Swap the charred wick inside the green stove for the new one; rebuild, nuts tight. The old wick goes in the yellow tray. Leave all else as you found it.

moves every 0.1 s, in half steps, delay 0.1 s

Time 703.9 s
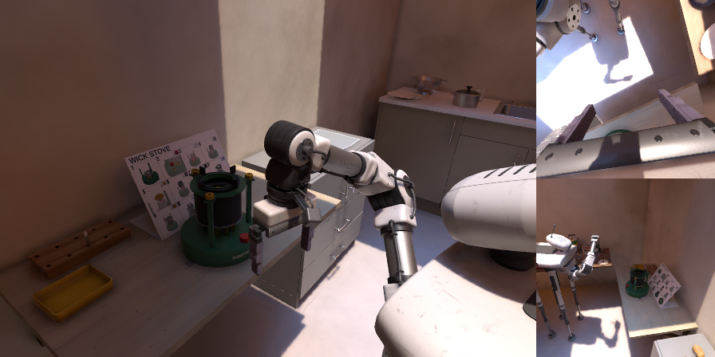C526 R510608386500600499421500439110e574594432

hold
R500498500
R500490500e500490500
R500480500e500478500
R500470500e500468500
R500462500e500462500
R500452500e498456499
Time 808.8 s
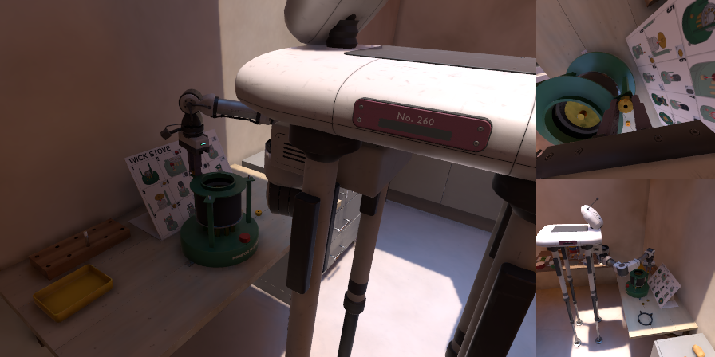C526 R445624512500600499427500568023e534579507

R502500501503376499500e501486498
R502500501503374499500
R502500501501374498500
R502500501501384498510
R502500501501426498509
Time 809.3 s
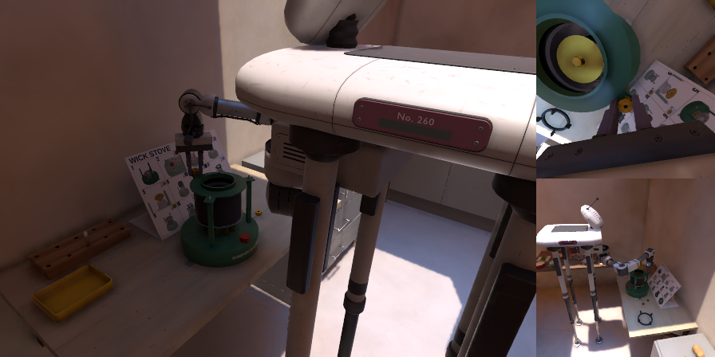C526 R445624512500600500407500463023e534579507

R502500501501470498500
hold
hold
hold
hold
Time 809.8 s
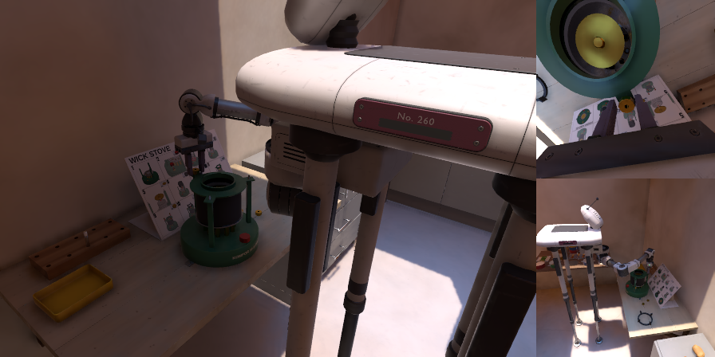C526 R445624513500600500424500434032e534580507

R500500500500548500500
R500500500502594501500
R500500500501616503500
R500500500499616502500
R500500500499616502500
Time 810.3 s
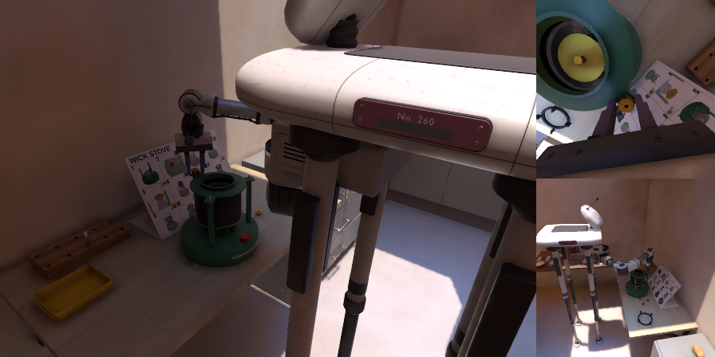C526 R445624512500600501402500482032e535578507

R500500500500616500500
R500500500500618500500
R500500500499618502500
R500500500499616502500
R500500500500616500500
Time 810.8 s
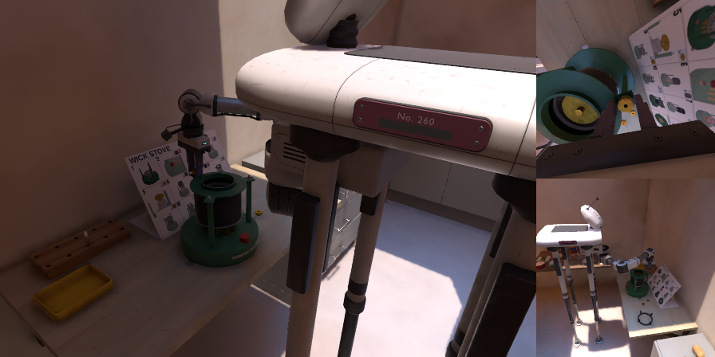C526 R445624512500600500436500577032e535573506

R500500500500616500500
R498500499501616503500e500482496
R500498500502618501500
R500500500500618500500
R500500500499616502500
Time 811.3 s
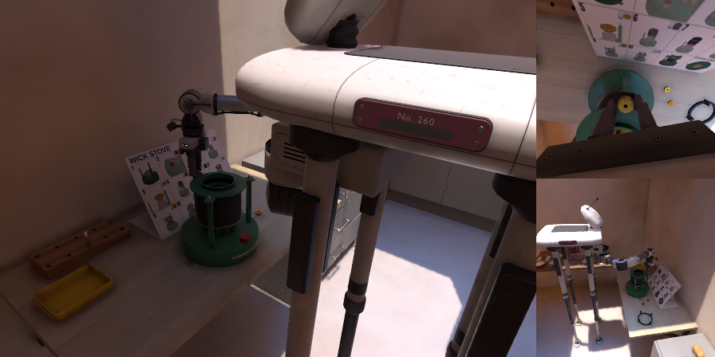C526 R445624512500600500535500594032e535567505

R500500500499616502500
R502500501500616500500
R500500500500616500500
R500500500500618500500e500500500
R498498499499618502500e501508503
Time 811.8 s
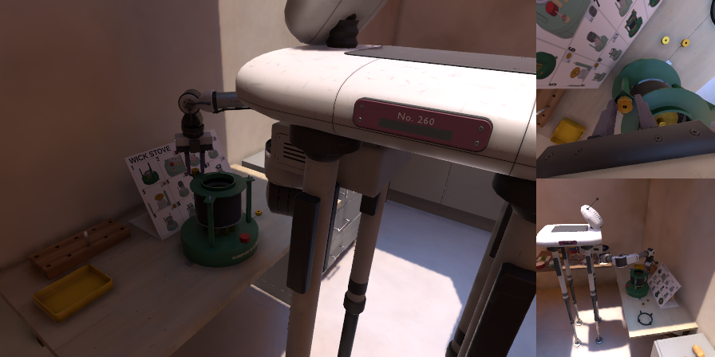C526 R445624513500600500599500516032e535559503

R500500500499616502500e500498500
R500500500500608500468e501506503
R500500500500570500500
R500500500500528500500
hold
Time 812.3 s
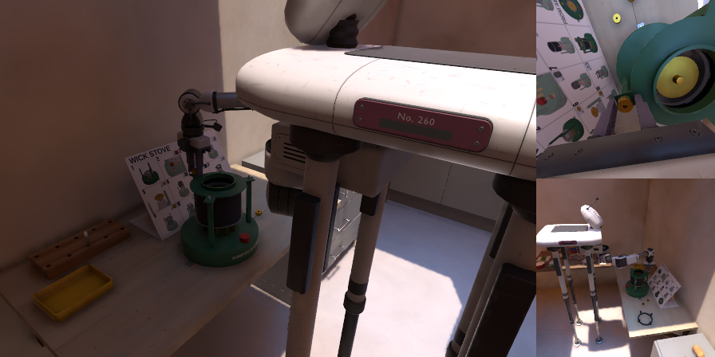C526 R445624512500600500572500430032e535561503

R500500500
hold
R500500500500492500500
R500500500500450500500
R500500500500404500500e502530508
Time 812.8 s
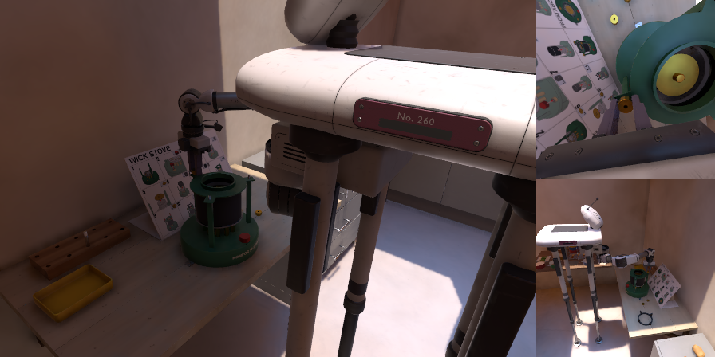C526 R445624513500600500571500430023e535561503

R500500500501380498500
R500500500501376498500
R501500498500376500500
R501500498500376500500
R501500498501376498500
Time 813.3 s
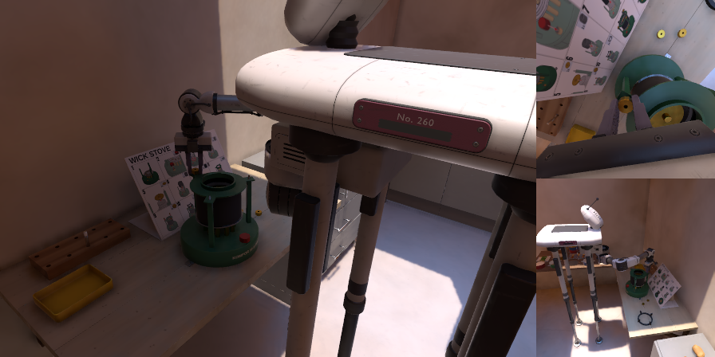C526 R445624513500600500598500522023e535568505

R503500499501374498500
R503500499501374498500
R503500499501376498500
R503500499501376498500e497526505
R503500499501376498500
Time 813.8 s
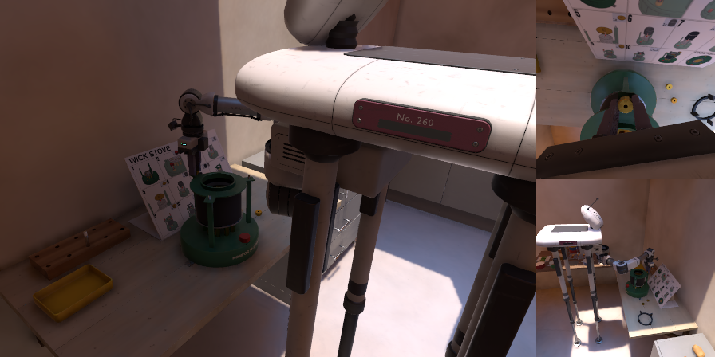C526 R445624512499600500522500598023e535574506

R502500501501376498500
R502500501501376498500
R503500502503376499500
R502500501503376499500
R502500501503376499500e501484498
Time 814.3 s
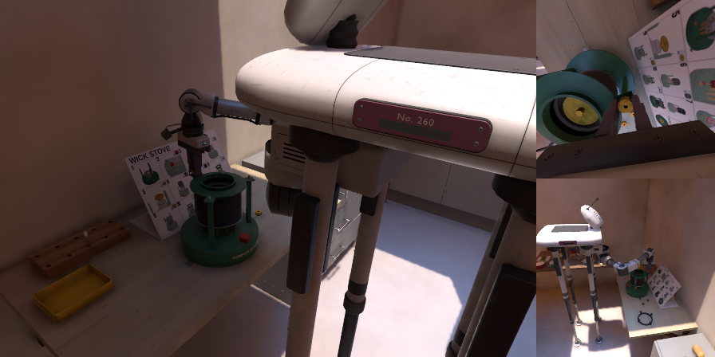C526 R445624512499600499422500562023e534580507

R502500501503374499500
R502500501503374499500
R501500503503376499500
R501500503501376498500
R501500503501384498510
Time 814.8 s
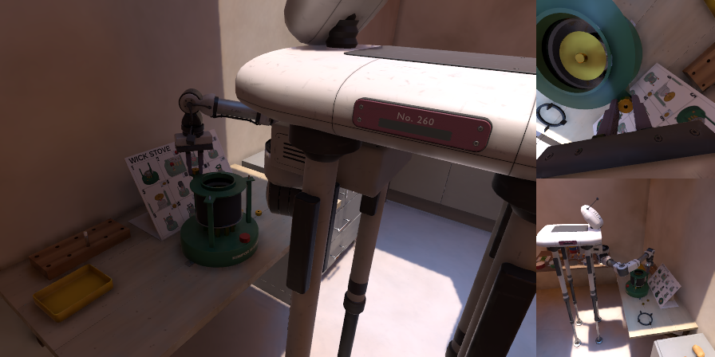C526 R445624512500600500410500456023e534580507

R501500503503426499509
R501500503503470499500
hold
R498500499500500500500
hold
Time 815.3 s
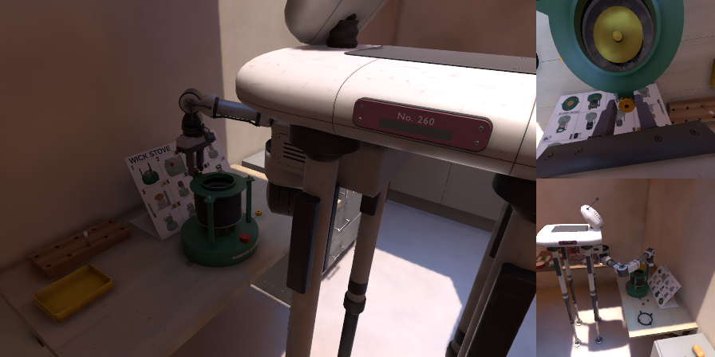C526 R445624513500600500448500415032e534581508

hold
hold
R500500500500550500500
R500500500500600500500
R500500500500622500500
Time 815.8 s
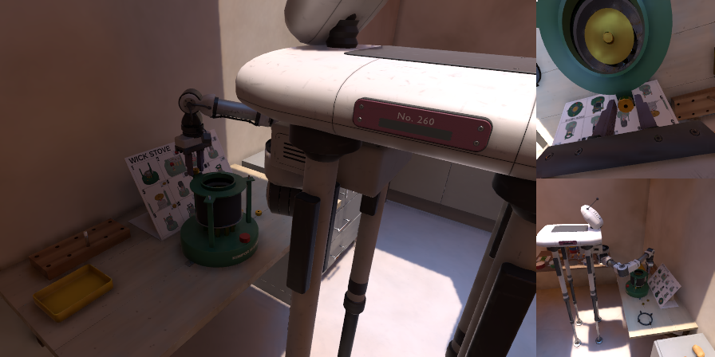C526 R445624512500600500429500430032e534581508

R502500501499624502500
R502500501499626502500
R500500500500626500500
R500500500500624500500
R500500500501624503500
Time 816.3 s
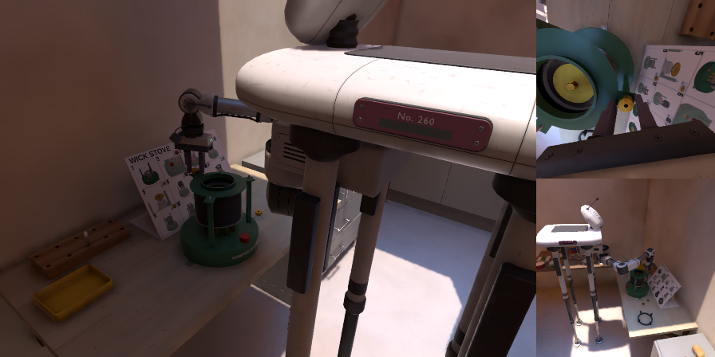C526 R445624513501600500406501533032e535576507

R500500500501624503500
R500500500499624502500
R500500500500624500500
R500500500500624500500e500480496
R500500500499624502500
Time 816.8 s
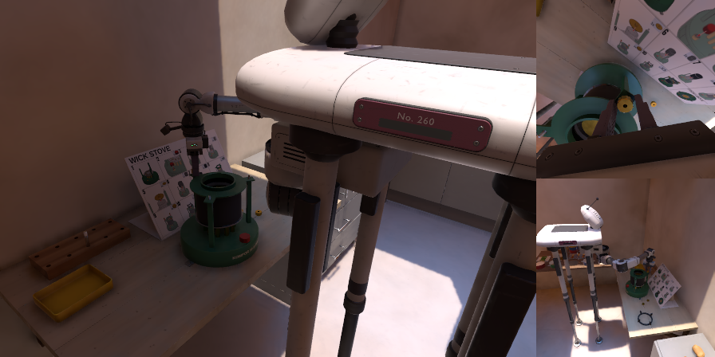C526 R445624513500600501489499599032e535570506

R500500500499624502500
R500500500500626500500
R500500500500626500500
R500500500499624502500
R500500500499624502500
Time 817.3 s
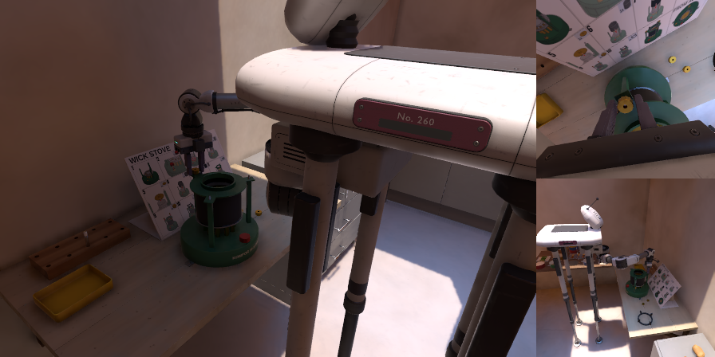C526 R445624513500600500585500552032e535563504

R500498500500624500500e498494499
R498500499500624500500e499504502
R498500499500624500500
R500500500500624500500e500500500
R500498500502624501500e502504501
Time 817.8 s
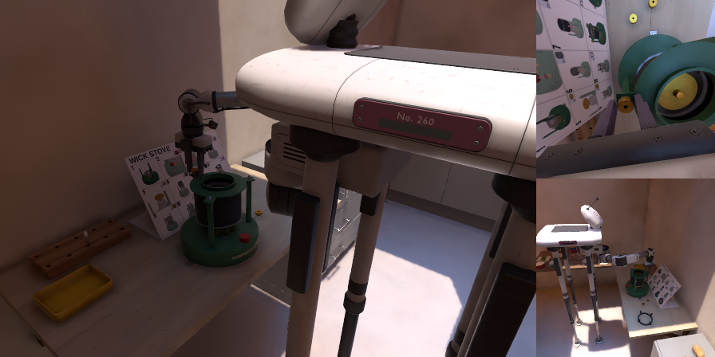C526 R445624513500600500584500446032e535559503

R502502501499616502468
R502500501500576500500
R500500500500530500500
R498500499
hold
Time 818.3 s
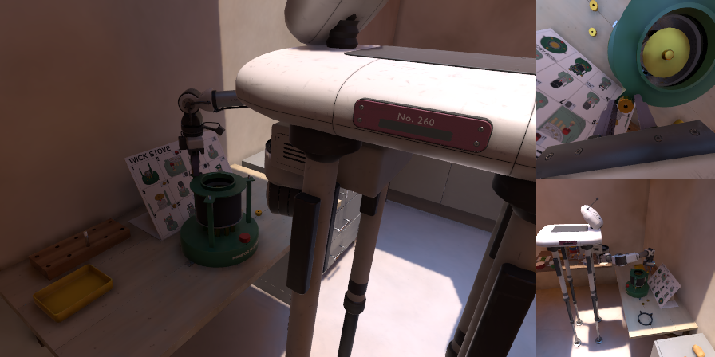C526 R445624512500600500532500405025e535558502

hold
hold
hold
R500500500500452500500
R500500500500402500500
R500500500500380500500
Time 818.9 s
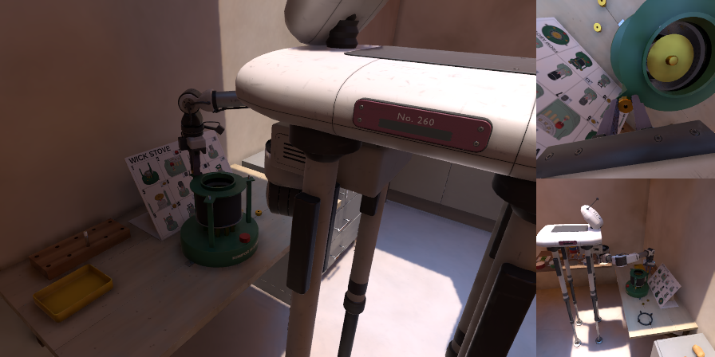C526 R445624513500600500553500415023e535559502

R500500500501380498500
R500500500501378498500e501534510
R500500500500378500500
R500500500500380500500
R500500500501380498500
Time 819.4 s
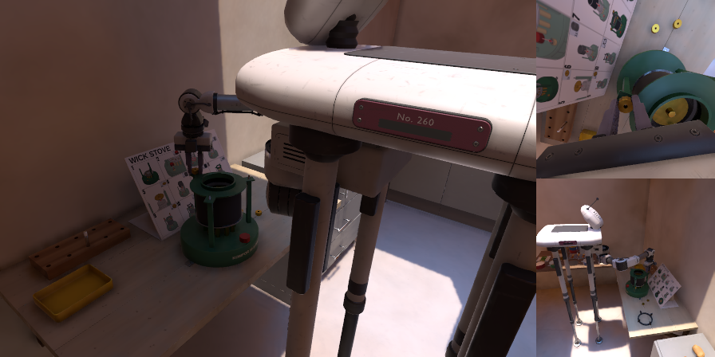C526 R445624513500600500600500508023e535567505

R500500500501378498500
R503500499501378498500
R503500499501378498500
R503500499501378498500
R502500501501380498500
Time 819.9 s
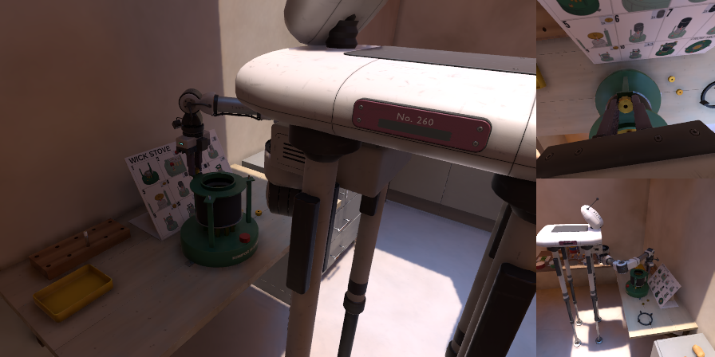C526 R445624512499600500539500592023e535573506

R502500501501380498500e494524506
R502500501501378498500
R502500501501378498500
R502500501501380498500
R502500501503380499500
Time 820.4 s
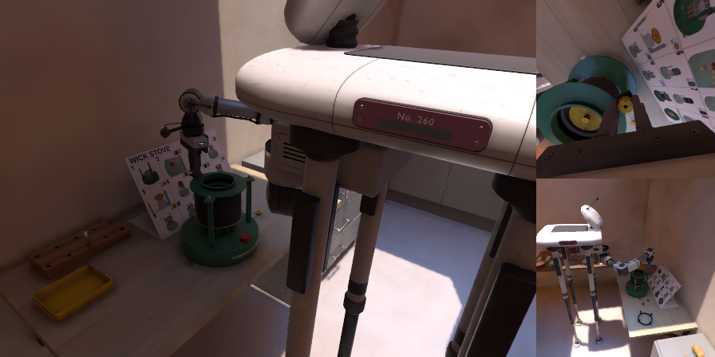C526 R445624512500600499436500577023e534579507

R502500501503378499500e501486498
R502500501503378499500
R502500501503378499500
R502500501503378499500
R502500501501380498500
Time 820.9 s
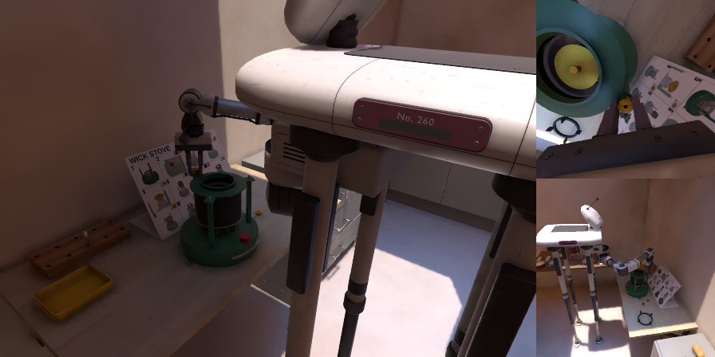C526 R445624512500600500402500478023e534579507

R502500501501380498500
R502500501501378498500
R500500500501386498500
R500496500500428500500
R500494500500472500500
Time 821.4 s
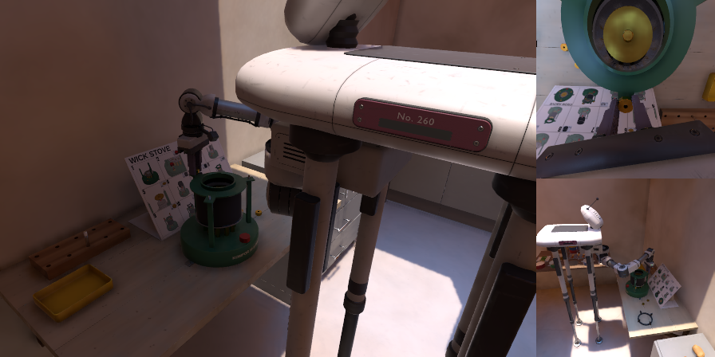C526 R445624512500600500469500405023e534582508

hold
hold
hold
R500480500e502470497
R504460505500504500500e507448493
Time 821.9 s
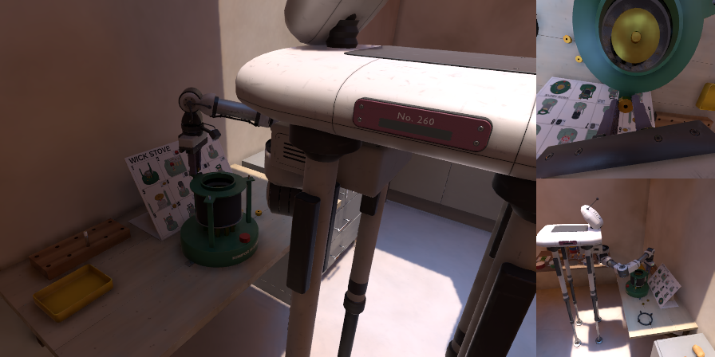C526 R445623512500600500474500403023e534582508

R518460521500518500500e515452491
R531474537500538500500
R541496550500568500500
R545512555500592500500
R546526554500604500500
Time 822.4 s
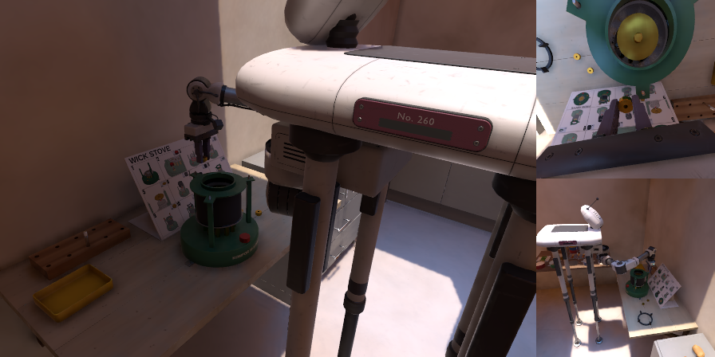C526 R452617521500600500441500419023e538573505

R545530552502608501500
R545536552502610501500
R543538551502610501500
R541542550499608502500
R540544549499608502500
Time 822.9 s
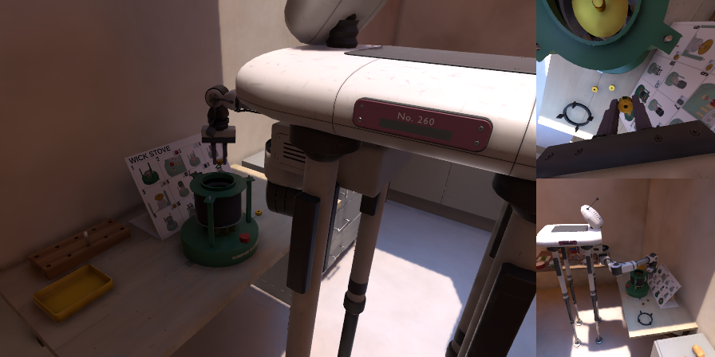C526 R464626534500600500400500504023e547574503

R539546546500610500500
R537548545502610501500
R537550543502610501500
R535552542502610501500
R532556539500610500500
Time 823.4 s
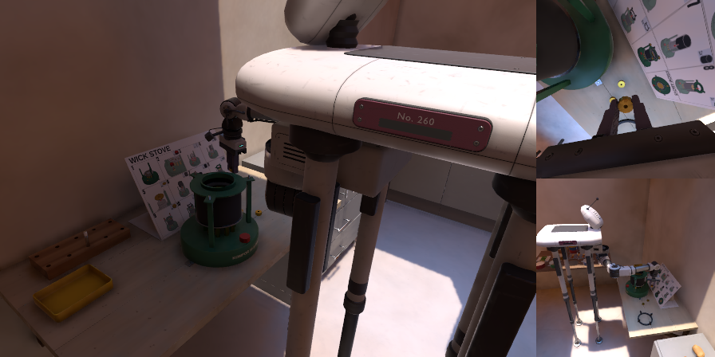C526 R474639546500600500449500586023e552577502

R532558539500610500500
R529560536502610501500
R527562532502608501500
R525564528502608501500
R522568528500610500500e499538502
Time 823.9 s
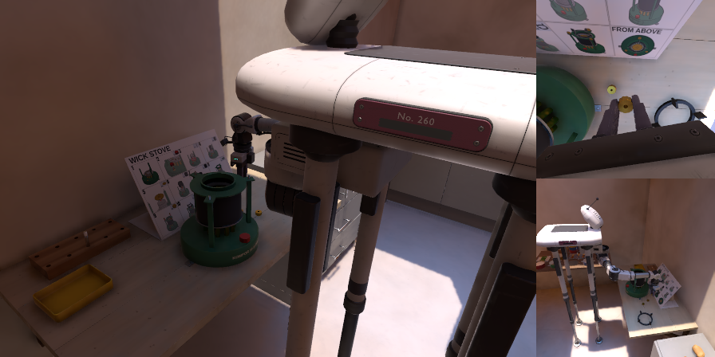C526 R481655556500600500544500590023e553583502

R518574524499610502500
R516578520502604501500
R511582512502576501500
R507580507500544500500
R502562504500520500500
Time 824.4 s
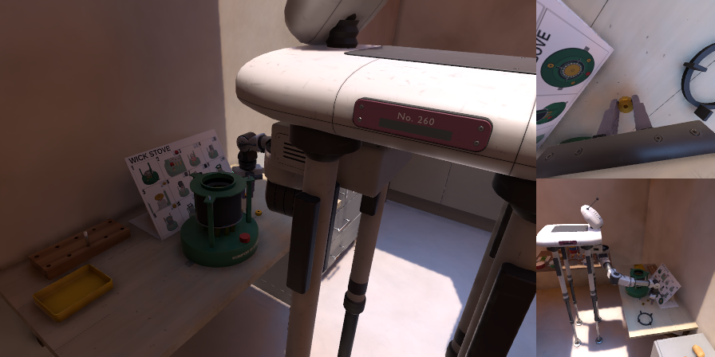C526 R485675561500600500596500527023e552594502

R500538500
R498516499
R500504500
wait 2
R500500500
hold
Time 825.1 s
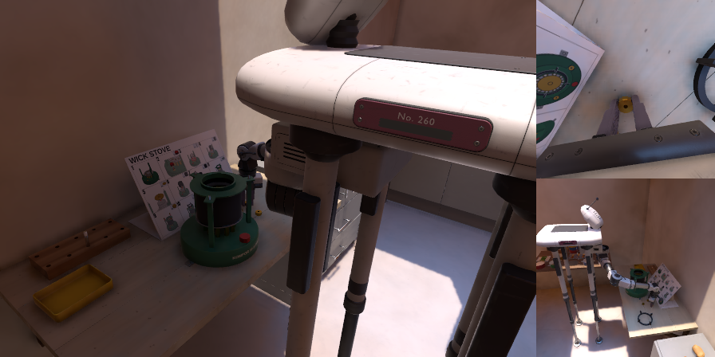C526 R485682561500600500598500522023e550599503

hold
hold
R500502500500500500513
hold
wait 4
R500490500500500500532
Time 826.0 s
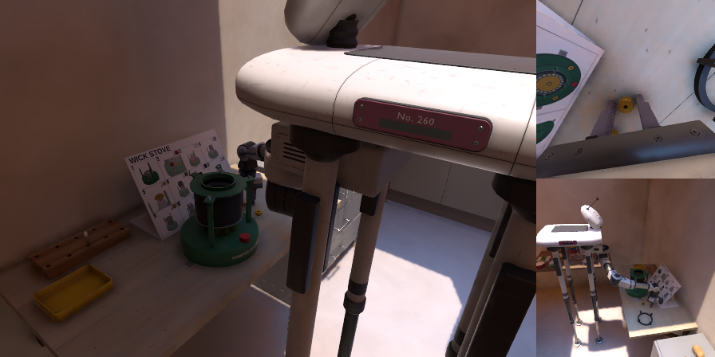C526 R485682561500600500598500522036e550599503

R500472500
R500450500
R499422494500502500500
R494398487500506500500
R493382477500510500500
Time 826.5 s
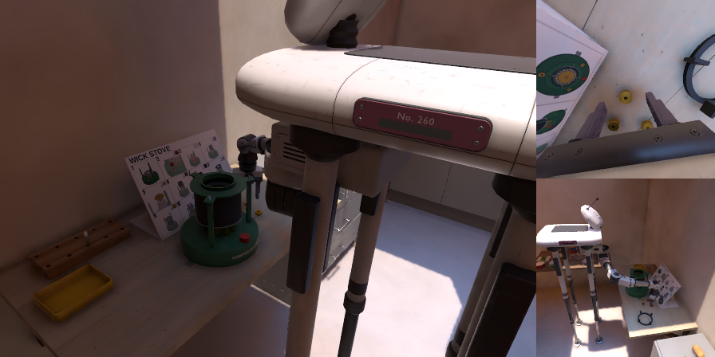C526 R485672561500600500598500521068e552593502

R489376462500514500500
R484378447500514500500
R479386437497514501500
R476394426497514501500
R474402414498514499500
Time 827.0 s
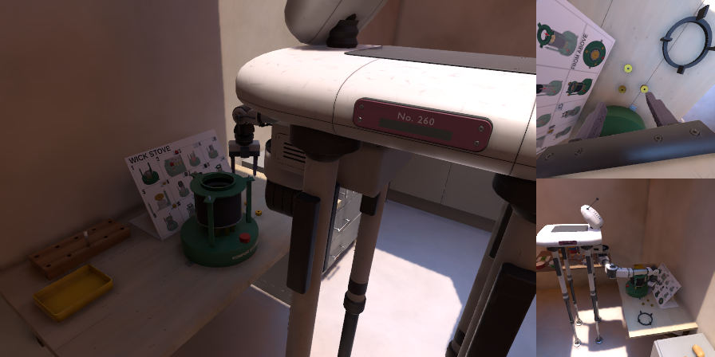C526 R482641550500600501599500510068e557576499

R471410405500514500500
R468420399499514502500e506454483
R465430392497514501500
R464440386497514501500
R463452384498514499500e491466492
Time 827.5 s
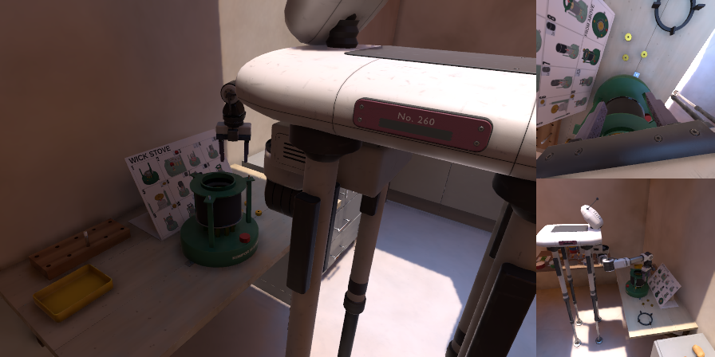C526 R474618525500600501600500498068e559561494

R465466387498512499500e487496506
R468486401497508501500e485508512
R477506428497506501500
R487522461
R494526484
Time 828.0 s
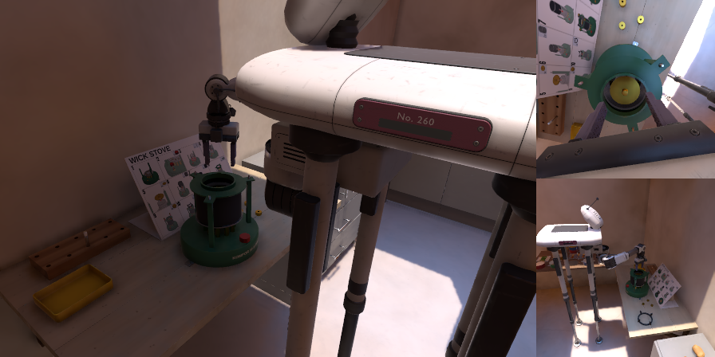C526 R467611499500600501599500488068e556557494

R497518498499500502500
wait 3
R500500500
hold
hold
R500514500
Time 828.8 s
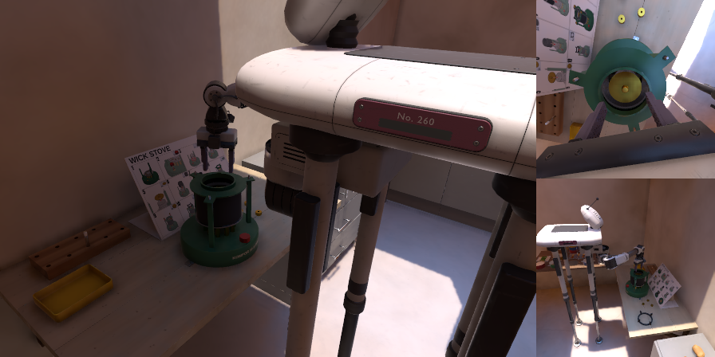C526 R466615497500600500599500488068e556559495

R499530502
R497544501
R497546501
R498536499
R500522500500500500515
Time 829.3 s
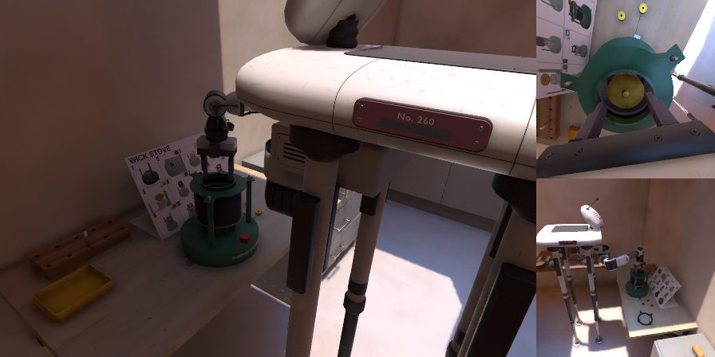C526 R466622497500600500599500488068e556562496

R500512500
R500506500
hold
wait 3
R500484500
R502464501
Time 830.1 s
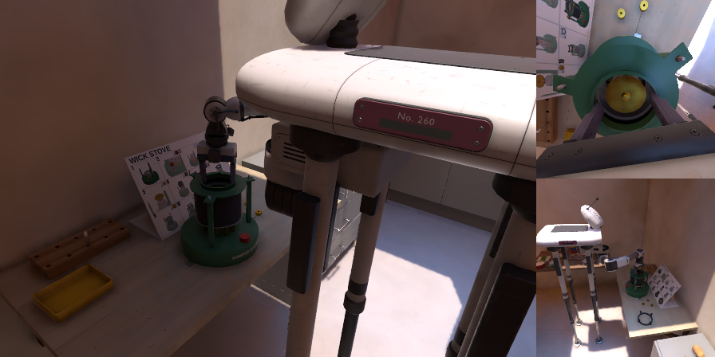C526 R466626497500600500599500488079e556563497

R510454511
R521456523500502500500
R543468551500510500500
R563478576500518500500e547508475
R578486590500526500500
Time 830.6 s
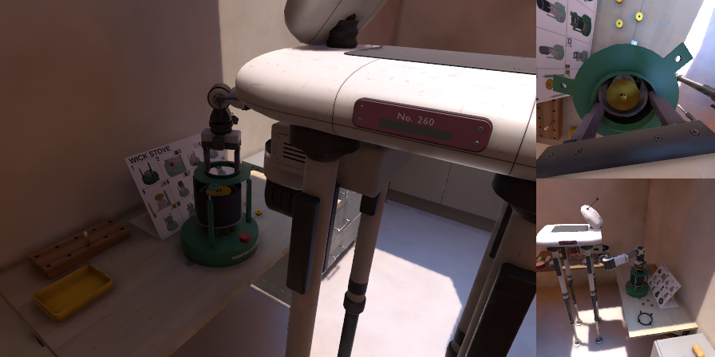C526 R470616503500600500599500485079e560560493

R582490595500532500500
R584496599500536500500
R584498599502536501500
R586504600503536499500
R584508599501536498500
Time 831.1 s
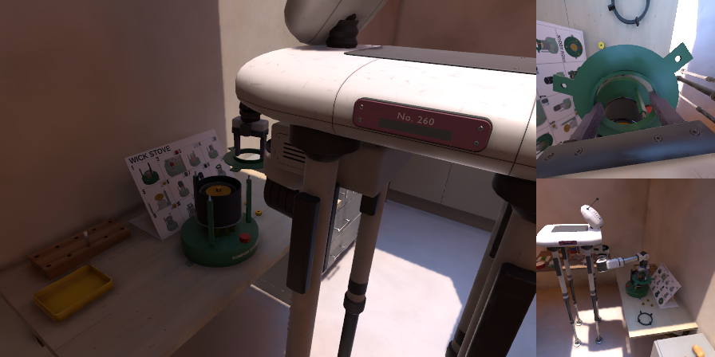C526 R491615528500600500591500458079e571562486

R581520597500534500500
R581530597500534500500
R578544593503536499500e500532512
R573558587503536499500
R565576577500534500500
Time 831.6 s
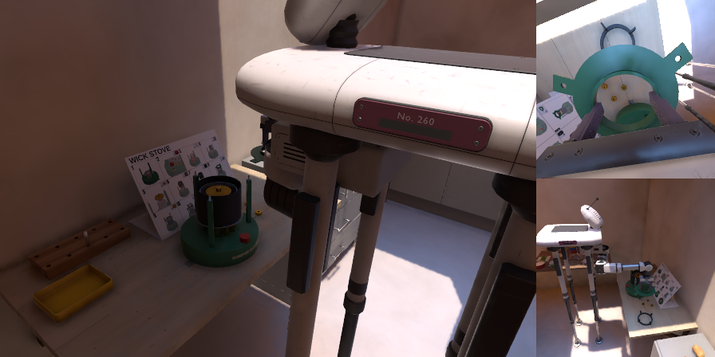C526 R513621553500600500573500431079e573567486

R556590569500534500500
R544604557503536499500
R534614543503534499500
R521622530500530500500
R513622520500526500500
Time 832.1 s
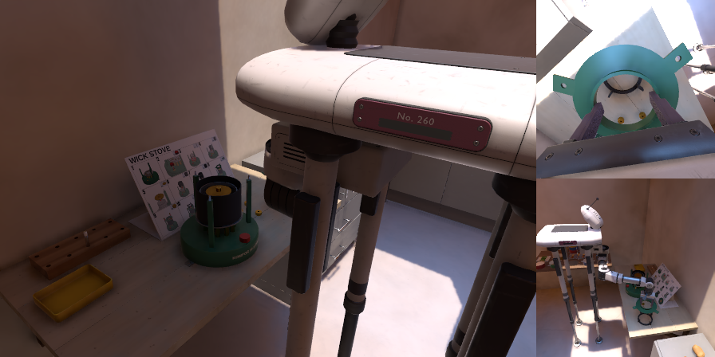C526 R527646569500600500548500412079e571580491

R505606510503518499500
R500582504
R497554501
R498534499500500500500
R497514501
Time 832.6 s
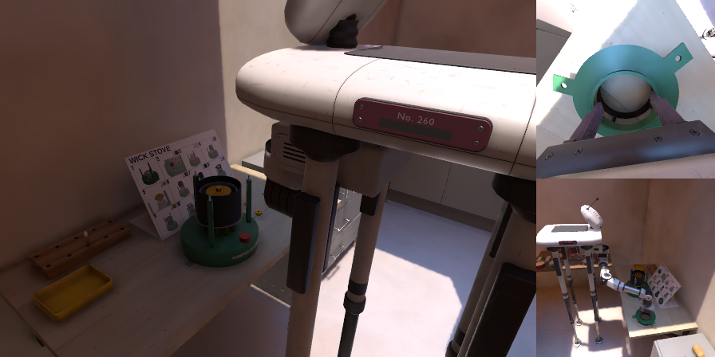C526 R529671572500600500536500407079e569593493

R498504499
hold
hold
R498502499500500500490
hold
hold
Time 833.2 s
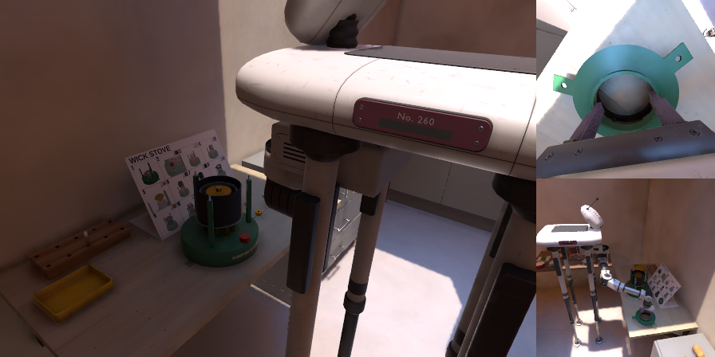C526 R529673572500600500535499407079e568594494

hold
R500488500500500500460
R500468500500500500460
R493442488500500500465
R482418469
